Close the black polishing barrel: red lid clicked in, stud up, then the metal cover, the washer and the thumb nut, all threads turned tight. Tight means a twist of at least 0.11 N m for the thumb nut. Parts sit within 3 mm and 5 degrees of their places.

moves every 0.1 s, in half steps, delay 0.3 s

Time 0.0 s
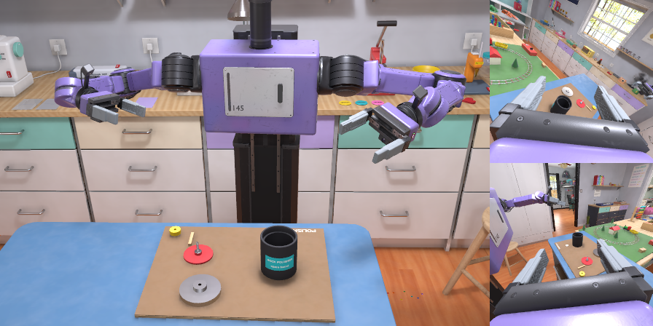C528 R423621544585512449451482415094e394635652 L555616485417513446445471578094e641623587

hold
B500500494
B500500480
L498500501 B500500460
R497500503 L496500499 B500500444
B500500437
B500500441
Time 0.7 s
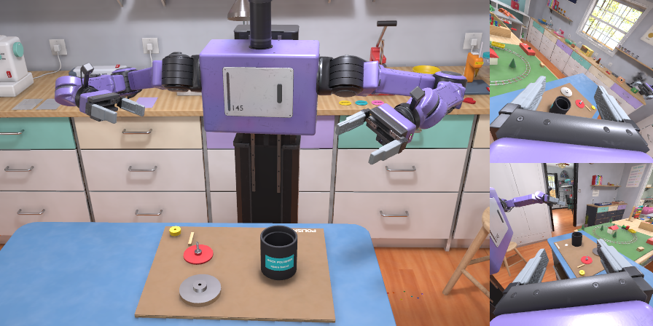C528 R420621549583512445447482417094e396635657 L549616483414513450449471581094e639624581

B500500453
B500500473
R503500497
L504500501
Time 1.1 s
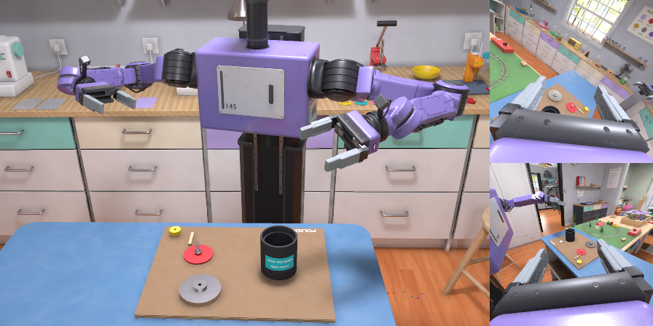C528 R409621564573512432435482427094e405635675 L527616478407513465462471588094e632623560

hold
hold
hold
hold
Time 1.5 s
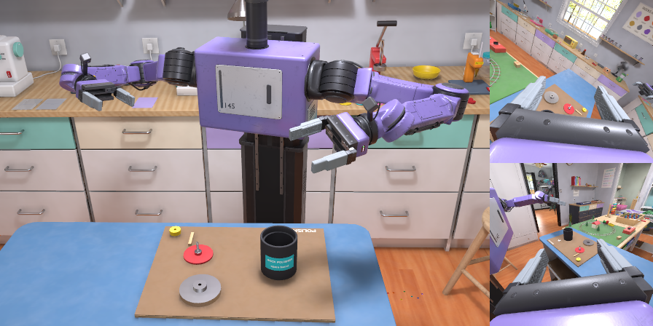C528 R409621566572512431433482428094e405635677 L525616478407513466464471588094e631623558

hold
L492508500503500495500
L480520502505500488495
L460536505508498477500
L444552508513498467492
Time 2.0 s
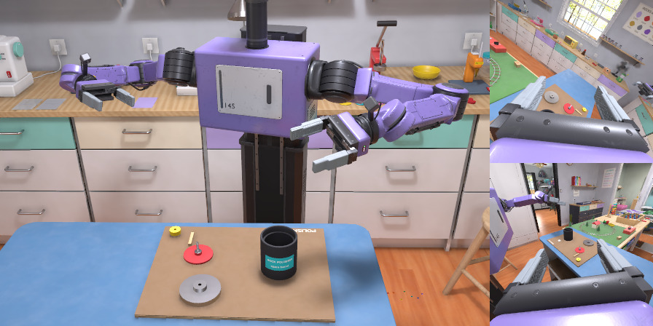C528 R409621566572512431434482427094e405635677 L525616478407514466463471588094e631623559

L429564512516498460500
L420574512518498455496
L416578513520496453500
L415580514519496451496
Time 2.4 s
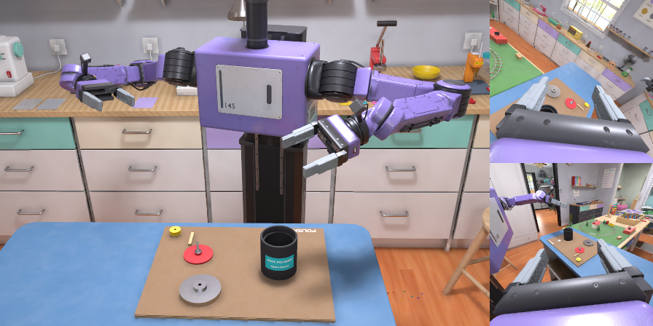C528 R409621566572512431434482428094e405635677 L518623479410529467459471586084e630618552

L413582514521496450500
L411584515521496450495
L403590517519496451500
L397594519519496449496
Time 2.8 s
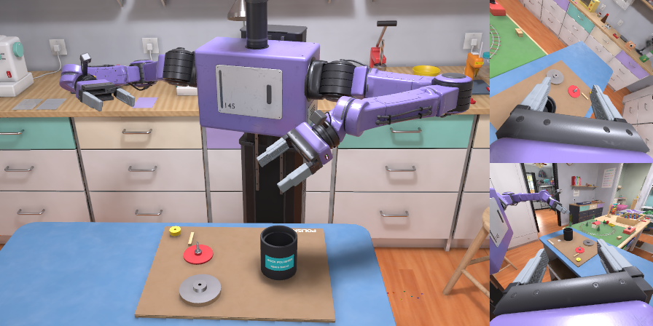C528 R409621566572512431433482428094e405635677 L505635481421553470451473583076e622608537

L397598519519496449500
L401594518519496449496
L409590518521496448500
L418584517521496450495
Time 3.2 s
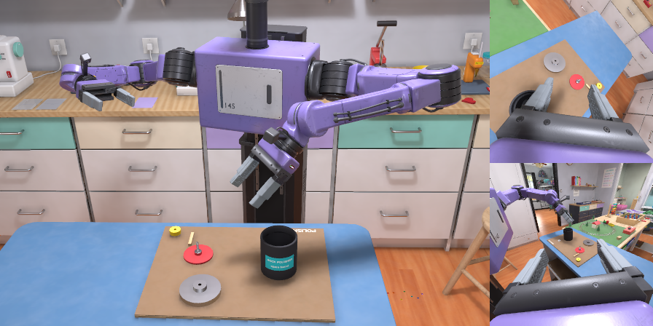C528 R409621566572512431433482428094e405635677 L490649484438575476443479580067e604597520

L426578517521496450500
L435572519519498451496
L445566518519498451500
L454558515519498451500
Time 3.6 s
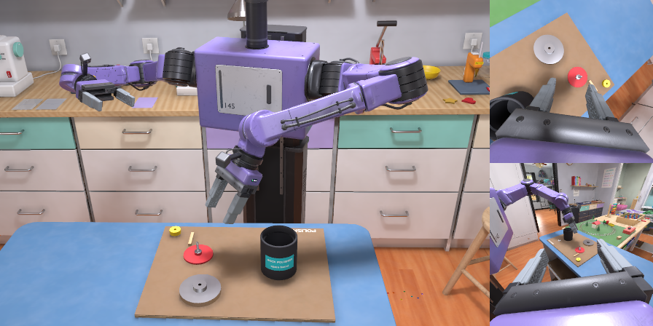C528 R409621566572512431433482428094e405635677 L478661486458589483438485577058e584591511

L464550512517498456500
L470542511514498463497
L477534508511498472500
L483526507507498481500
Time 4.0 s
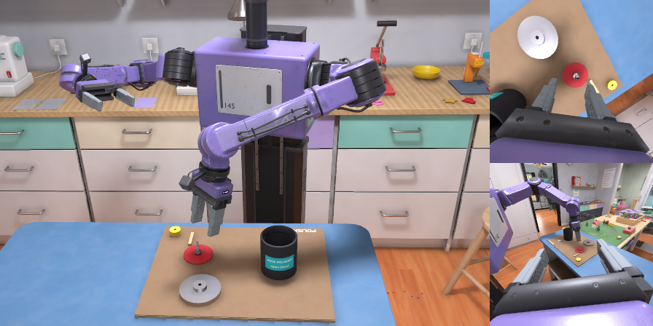C528 R409621566572512431433482428094e405635677 L470671488483598493434494575054e560591508

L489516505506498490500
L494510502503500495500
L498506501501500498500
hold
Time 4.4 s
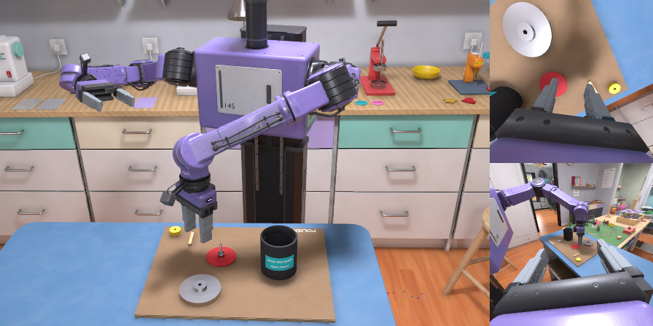C528 R409621566572512431434482428094e405635677 L466677489499600499433500574051e543594509

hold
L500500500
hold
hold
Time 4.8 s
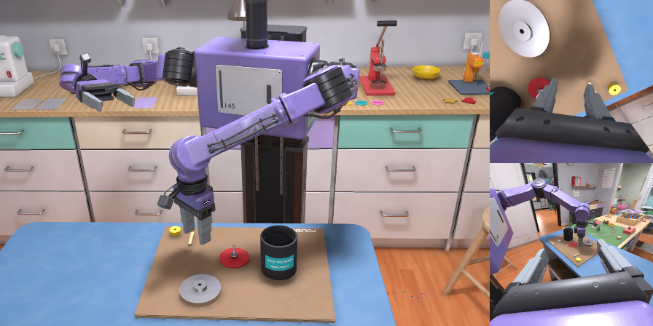C528 R409621566572512431434482428094e405635677 L465678489500600500433500574051e542595509

L516500498500500500497
L534500495500502500495
L565500488
L589502483
L598502480500502500500
L593502482500502500497
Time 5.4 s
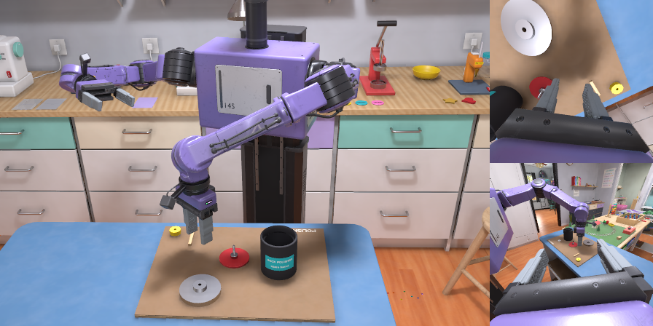C528 R409621566572512431434482428094e405635677 L468678489500600500433500574046e543594509

L573500486
L551500490
L531500493
L520500496
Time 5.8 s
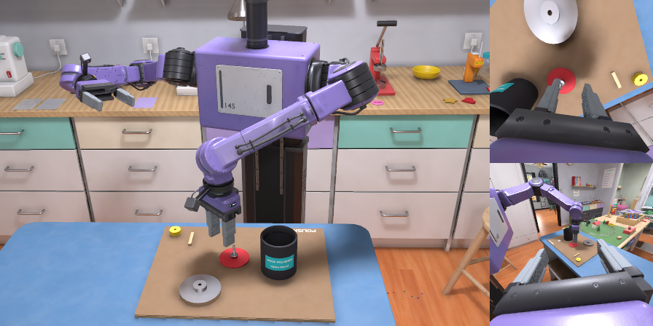C528 R409621566572512431434482427094e405635677 L482678486500600500434500575043e555592508

hold
hold
hold
hold
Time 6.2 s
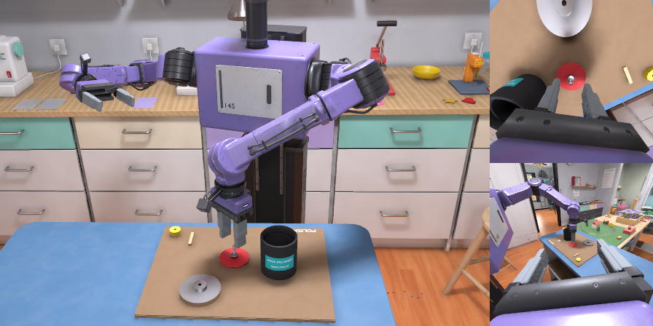C528 R409621566572512431434482427094e405635677 L487678485500600500434500575043e561591508

L500516500502502499494
L500532500502502499489
L502554501
L502564501
L502558499
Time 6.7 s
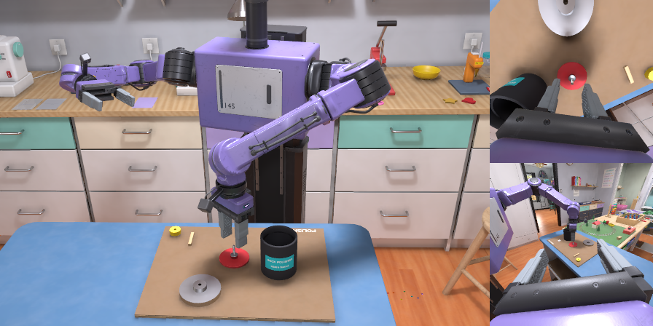C528 R409621566572512431434482428094e405635677 L487679485500600500434500575032e561592507

L500546500
L500530500
L500518500
hold
